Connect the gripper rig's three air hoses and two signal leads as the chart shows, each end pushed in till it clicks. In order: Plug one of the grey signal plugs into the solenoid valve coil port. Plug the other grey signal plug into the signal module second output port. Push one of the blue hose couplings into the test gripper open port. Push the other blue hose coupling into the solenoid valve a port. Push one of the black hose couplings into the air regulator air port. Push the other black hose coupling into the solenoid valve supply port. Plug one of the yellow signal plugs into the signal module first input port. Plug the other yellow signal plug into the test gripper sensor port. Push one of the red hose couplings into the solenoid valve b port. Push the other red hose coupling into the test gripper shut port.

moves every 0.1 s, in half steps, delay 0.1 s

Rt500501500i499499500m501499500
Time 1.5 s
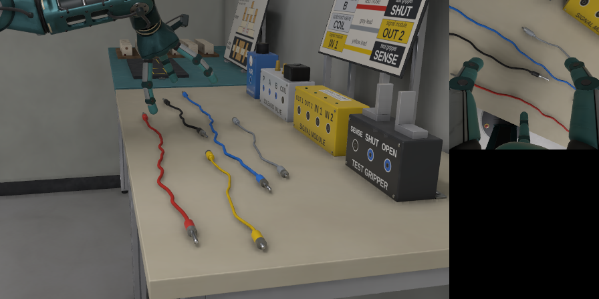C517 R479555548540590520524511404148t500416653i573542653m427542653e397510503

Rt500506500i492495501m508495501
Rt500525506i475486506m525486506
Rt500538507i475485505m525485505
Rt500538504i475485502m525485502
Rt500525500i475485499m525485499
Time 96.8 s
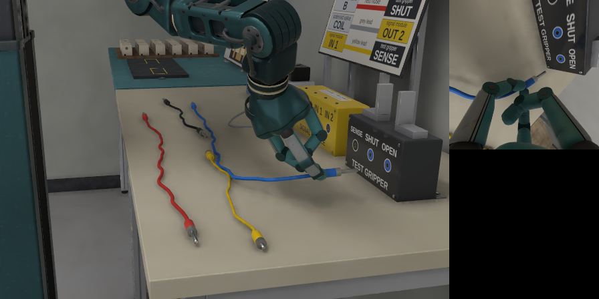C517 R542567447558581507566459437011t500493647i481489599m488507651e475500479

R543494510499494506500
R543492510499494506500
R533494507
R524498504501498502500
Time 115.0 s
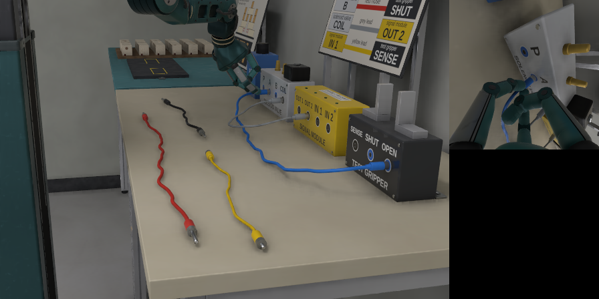C517 R527566607562578506561456434011t500494648i481489599m488507650e467503537

hold
Rt500495499m495503499
Rt500492501
R494500499t500492501m495503500
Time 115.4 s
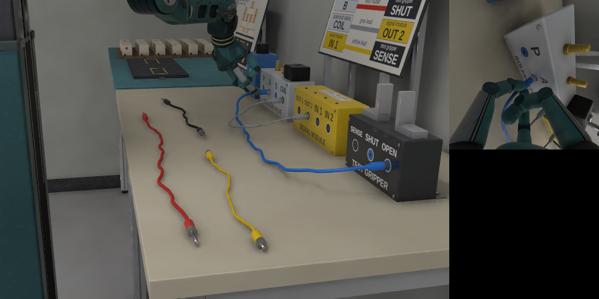C517 R526566607562578506561456434013t500493647i481489599m487508649e467503537

Rt500492501m492505503
Rt500492500m497502503
Rm500500502
Rt500498499
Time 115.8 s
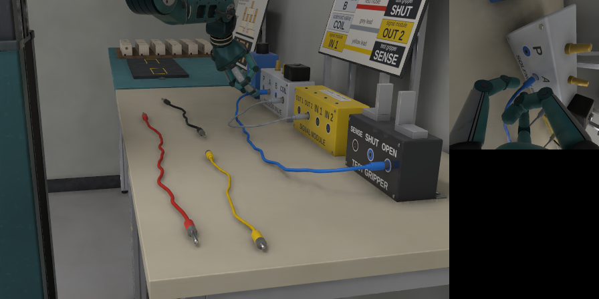C517 R526566607562578505561456434026t500482648i481489599m480512652e466503537

Rt500501498m503499501
Rt500502498
Rt500502498
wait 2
R493482500
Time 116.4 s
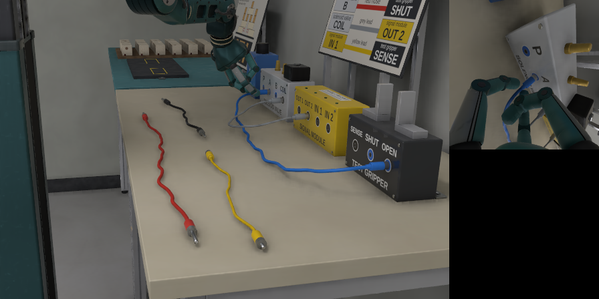C517 R526566607562578505561456434023t500483645i481489599m483510653e466503537

R482464498
R470454494499494498500
R460454493497486495500
R460470497495474489500
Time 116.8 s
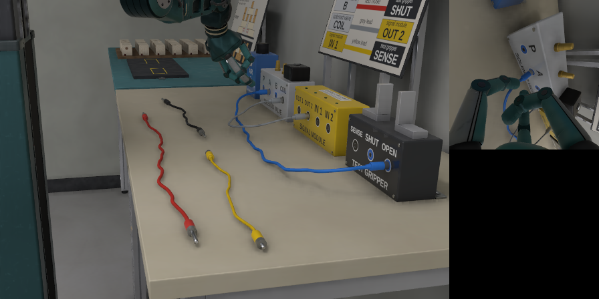C517 R521558606562578507563455436023t500483645i481489599m483510653e464504534

R464490500493464485500
R462502501495458484500
R456502502496456486500
R451500501495454489500
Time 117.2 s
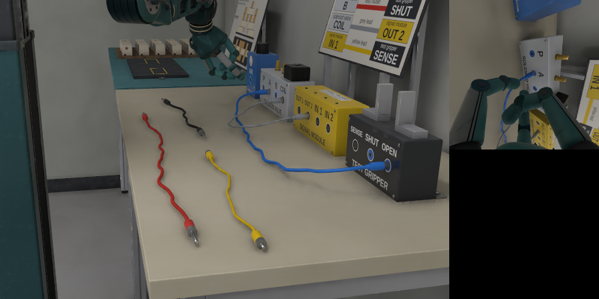C517 R512556606566572522573446457023t500483645i481489599m483510653e458507528

R447498499496454491500
R444500498497454492500
R443500497498454497500
R442500495497452499500
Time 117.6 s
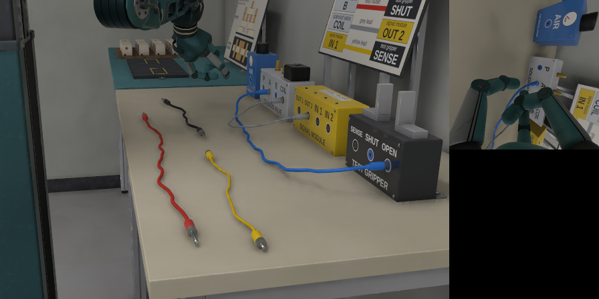C517 R500555607560568543579440485023t500483645i481489599m483510653e454509520

R439500494498452501500
R436504494498452504500
R438506493499454506500
R439510494498454508500
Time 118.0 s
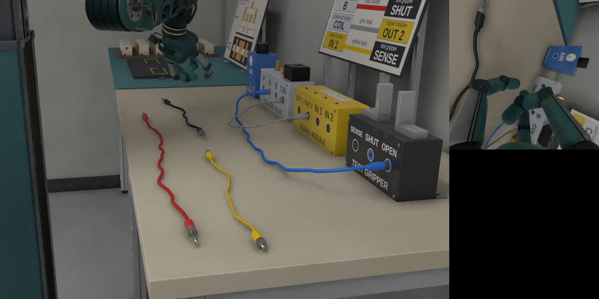C517 R486556606540570560580441515023t500483645i481489599m483510653e451510514

R440516496497454509500
R447520499496454512500
R454524503494456513500
R465530508494460513500
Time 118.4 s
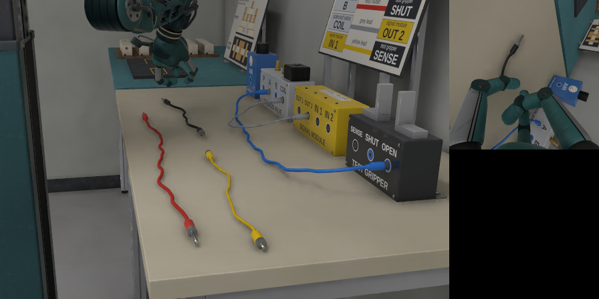C517 R473559605512573567574448543023t500483645i481489599m483510653e451510514

R475536514494464513500
R485538514
R493536514
R497526509
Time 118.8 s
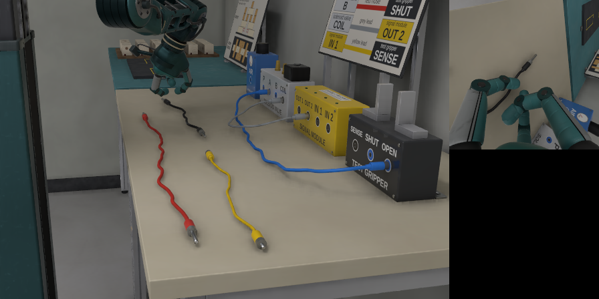C517 R468567608494575566567454558023t500483645i481489599m483510653e455509521

R499512506
hold
hold
hold
R499504513500496500500
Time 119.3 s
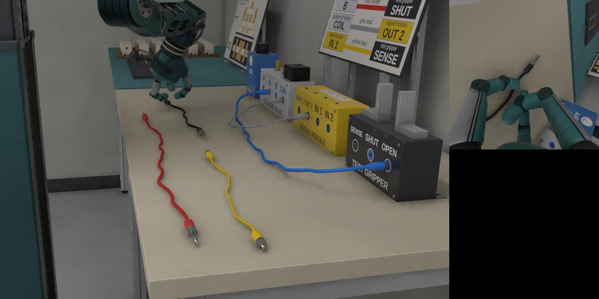C517 R468570609494575566567454558023t500483645i481489599m483510653e455508523

R495508525502492499500
R492510536502490499500
R491510537500488500500
R491516530
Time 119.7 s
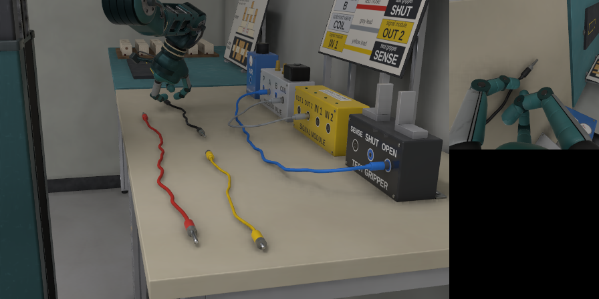C517 R467571614491575566564454561023t500483645i481489599m483510653e457507527

R493522519
R497520509
R499514503
R500510500
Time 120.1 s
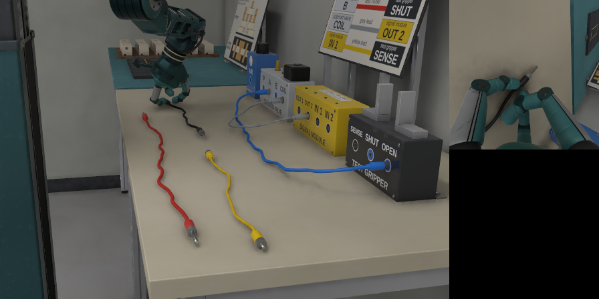C517 R465575619489575565562454563023t500483645i481489599m483510653e459505533

R500506500
hold
Rm499501500
Rm498501501
Rm497502501
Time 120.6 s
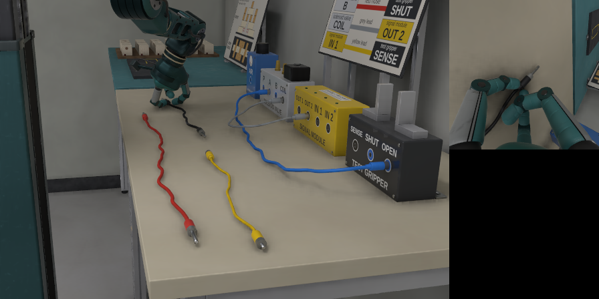C517 R465576619489575566562453563022t500483645i481489599m484509652e459505534

Rt500507501m498501501
Rt500507502m505497501
Rt500508501m509495496
Rt500510498
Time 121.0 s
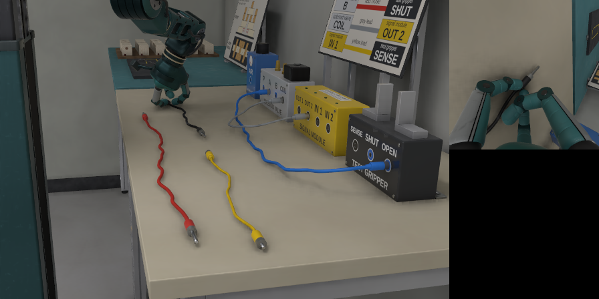C517 R465576619489575566562453563017t500489647i481489599m485508652e459505534

Rt500511496m506497496
Rt500513494m506497497
Rm507496497
Rt500510494
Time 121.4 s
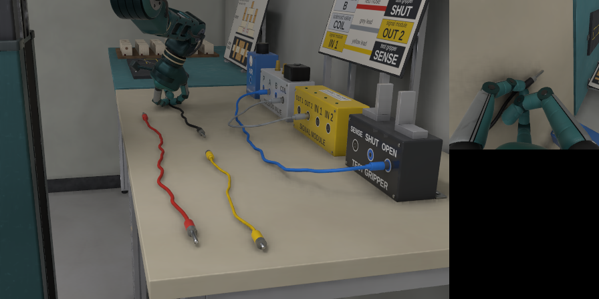C517 R465577619489575565562454563012t500494647i481489599m487507651e459505534

Rm508496496
Rm509496496
Rm509496496
hold
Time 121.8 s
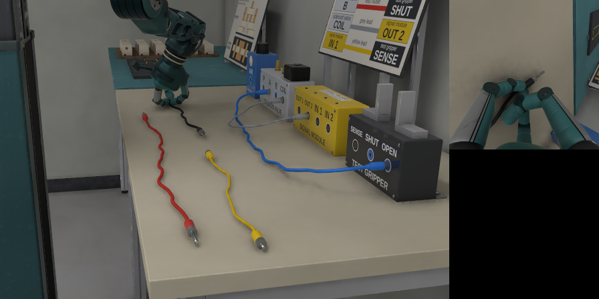C517 R465577619489575565562454563012t500494647i481489599m487507651e459505534

hold
R500494500
R500486500
R500478500
R500470500500502500500
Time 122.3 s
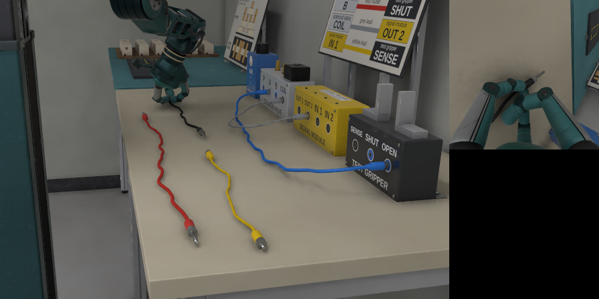C517 R465575619489575565562454563012t500494647i481489599m487507651e459505534

R502464503500512500500
R504460507500522500500
R508456516500534500500
R515456526500542500500
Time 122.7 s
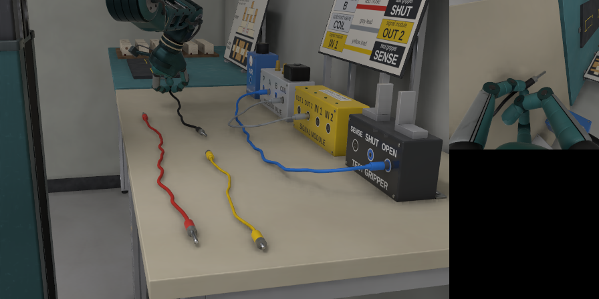C517 R466566620497575566569454556012t500494647i481489599m487507651e457506531

R521460532500546500500
R525466534503548501500
R524476537503546501500
R526486536500546500500
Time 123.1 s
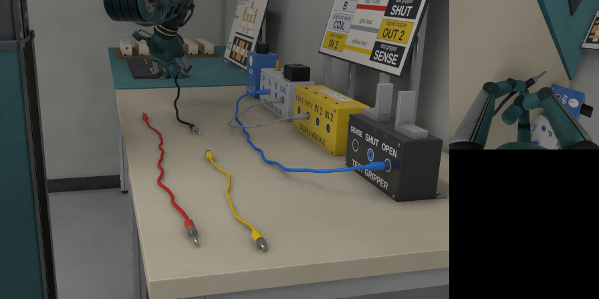C517 R471558627519575564584454529012t500494647i481489599m487507651e456506532

R526492536500548500500
R526498536500548500500
R526500536500546500500
R527500535500546500500
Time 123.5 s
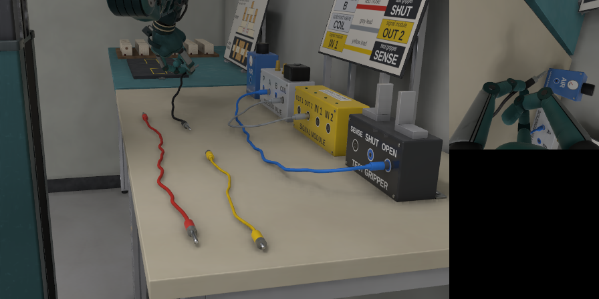C517 R478557635540575552589454498012t500494647i481489599m487507651e456504538

R527500535500548500500
R526502533500548500500
R525500531499546503500
R527500530499546506500
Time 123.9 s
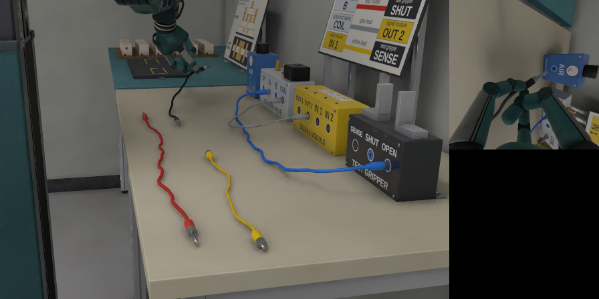C517 R484558642556575535582454467012t500494647i481489599m487507651e455499549

R526498529497546507500
R525498527497542509500
R519498519498532508500
R513498508499522506500
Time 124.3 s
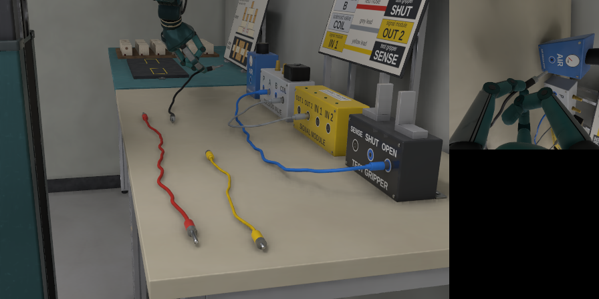C517 R490557647560579514570457443012t500494647i481489599m487507651e457488564

R507498503501512504500
hold
hold
R500500500500500500500
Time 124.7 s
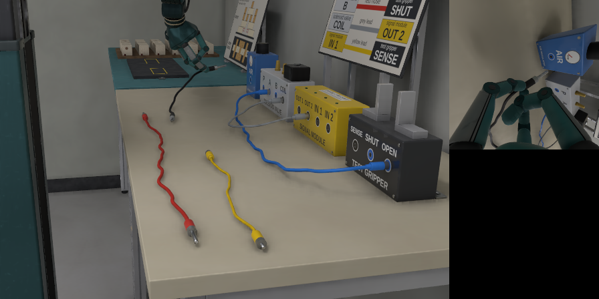C517 R491557648559580510567459438012t500494647i481489599m487507651e458483569

hold
hold
hold
R500498500
hold
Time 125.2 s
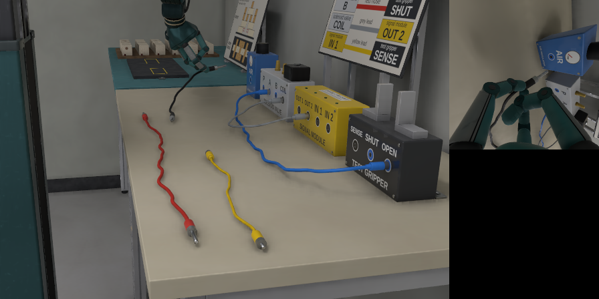C517 R491557648559580509566459438012t500494647i481489599m487507651e458483569

R500498500e499508498
Re499520496
Re498528494
Re498532494
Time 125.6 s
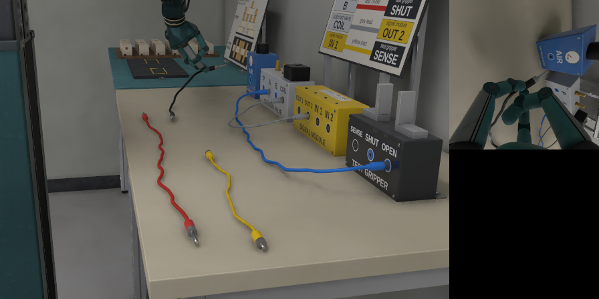C517 R491557648559580510567459438012t500494647i481489599m487507651e458485569

Re498536494
Re498540494
R500498500e499542496
R500498500e499542498
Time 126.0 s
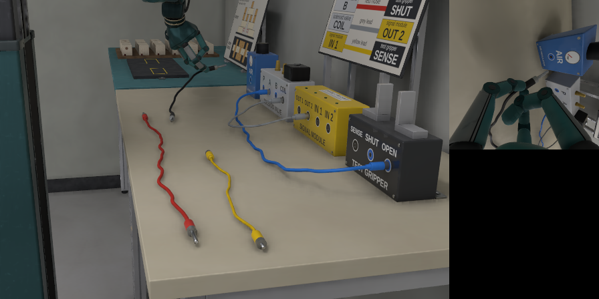C517 R491557648559580510567459438012t500494647i481489599m487507651e458493567

Re499540498
Re500538500
Re499536503
Re499536503
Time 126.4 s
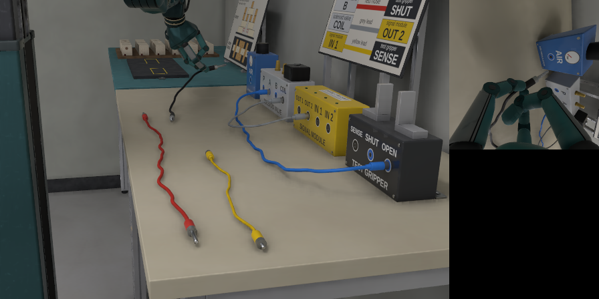C517 R491557648559580510567459438012t500494647i481489599m487507651e458502566

Re501536504
Re501536504
Re500534507
Re500532507
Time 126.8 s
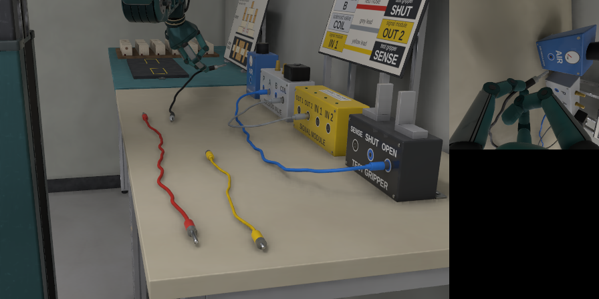C517 R491557648559580510567459438012t500494647i481489599m487507651e458510566

Re500532507
R500500500e501532509
Re501530509
Re501522509
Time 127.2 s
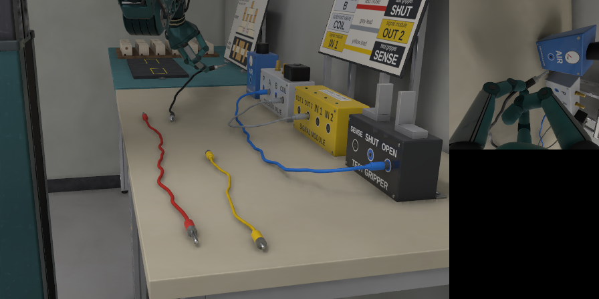C517 R491557648559580510567459438012t500494647i481489599m487507651e458517568

Re500514507
hold
Re499506503
R500502500
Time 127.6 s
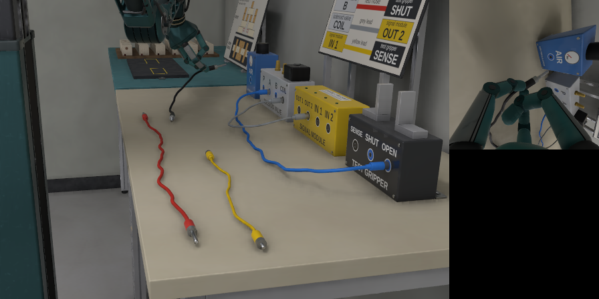C517 R491557648559580510567459438012t500494647i481489599m487507651e458521569

hold
hold
R502512499
R504526499
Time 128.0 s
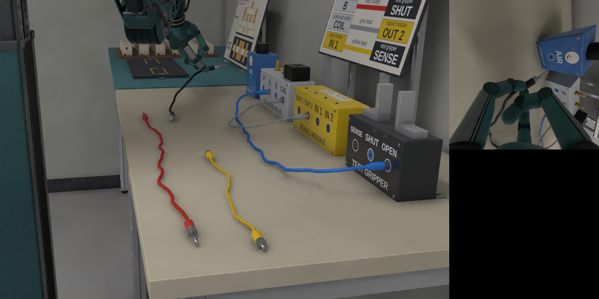C517 R491557648559580510567459438012t500494647i481489599m487507651e458521569

R506536498497500499500
R507538500
R506536501
R504530499
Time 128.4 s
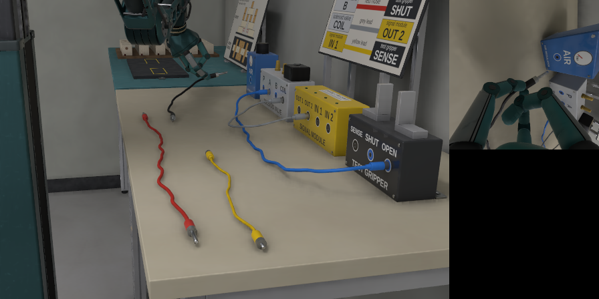C517 R492564648559580508566458438012t500494647i481489599m487507651e459522568

R503516498
R502504499
hold
hold
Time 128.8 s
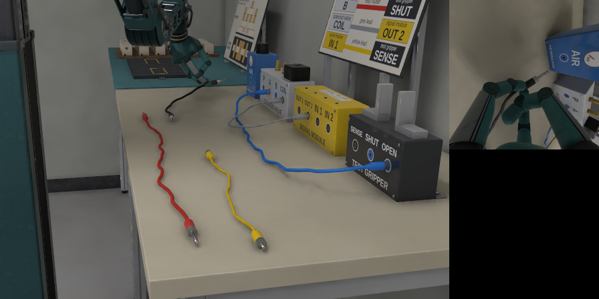C517 R493568648559580508566458438012t500494647i481489599m487507651e459522568

hold
R515498505499502506500
R529496508499504510500
R540494510499504513500
